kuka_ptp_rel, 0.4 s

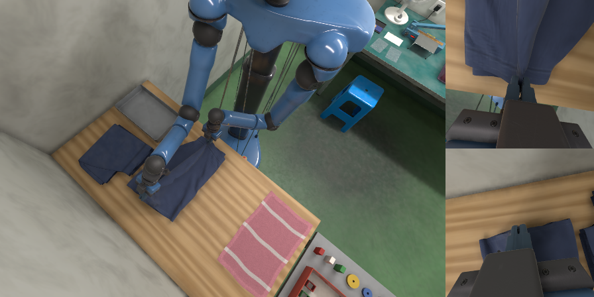R joints -4 31 82 -10 -81 17, 724 -213 168, 54 -15 -83, -26 -97 0, 3. L joints -57 1 115 -7 -109 39, 308 -84 81, 17 -4 -98, -25 -97 0, 8. Torso joints 692. Base. Camera 741 104 1178, -36 -9 -93, -42 90 8

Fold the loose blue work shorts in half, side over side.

R: PTP_REL {A1 -2.37, A2 1.00, A3 -1.57, A4 -0.41, A5 0.36, A6 0.56}
R: GRIP(0.9)
L: PTP_REL {A1 1.39, A2 -1.60, A3 1.87, A4 0.06, A5 -0.25, A6 0.35}
L: GRIP(4.6)
SET_base({forward 1.1, left -4.6, turn_left -1.30})
